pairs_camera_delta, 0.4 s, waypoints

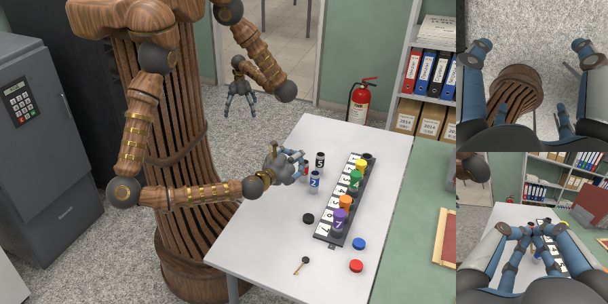R 266 19 1492, 66 -35 66, 60 78 -18, 7, tips 0 -14 176, 15 0 176, 0 13 176, -15 0 176. L 75 -259 2268, 6 79 61, 77 -43 47, 195, tips 0 110 179, 110 0 179, 0 -110 179, -110 0 179. Base. Camera 1937, -6 -79 -61

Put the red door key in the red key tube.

R: position x=+33 y=-41 z=+46 rotation rx=+14.5 ry=-0.8 rz=+1.9 grip=-7 thumb thumb_x=+0 thumb_y=+18 thumb_z=-12 index index_x=-32 index_y=+0 index_z=-24 middle middle_x=+0 middle_y=-30 middle_z=-23 ring ring_x=+32 ring_y=+0 ring_z=-24 | L: position x=+0 y=+0 z=+1 rotation rx=+0.0 ry=+0.0 rz=+0.1 | base forward=+0 left=+0 turn_left=+0.0
